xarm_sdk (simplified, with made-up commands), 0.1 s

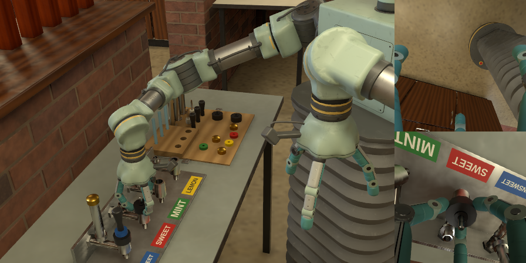R 566 -242 89, 0 0 -100, 84 54 0, 37, tips 0 -26 145, 23 14 146, -22 13 147. L 399 215 354, 0 0 -100, 0 -100 0, 142, tips 0 82 147, 71 -41 147, -71 -41 147. Base. Camera 862 665 849, -40 -76 -51, -87 50 -6
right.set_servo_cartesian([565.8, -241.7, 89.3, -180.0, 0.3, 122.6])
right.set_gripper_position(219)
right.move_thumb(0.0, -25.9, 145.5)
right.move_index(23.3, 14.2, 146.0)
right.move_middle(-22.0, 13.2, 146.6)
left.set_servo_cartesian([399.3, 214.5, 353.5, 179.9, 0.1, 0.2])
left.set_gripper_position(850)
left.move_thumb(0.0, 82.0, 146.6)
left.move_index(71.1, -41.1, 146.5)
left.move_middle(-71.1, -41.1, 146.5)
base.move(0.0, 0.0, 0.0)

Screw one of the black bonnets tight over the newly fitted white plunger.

right.set_servo_cartesian([566.0, -241.9, 90.0, -180.0, 0.2, 135.1])
right.set_gripper_position(242)
right.move_thumb(0.0, -28.9, 145.5)
right.move_index(26.2, 15.2, 146.0)
right.move_middle(-24.0, 14.2, 146.7)
left.set_servo_cartesian([399.0, 214.8, 353.6, 179.9, 0.1, 0.2])
base.move(0.0, 0.1, 0.0)
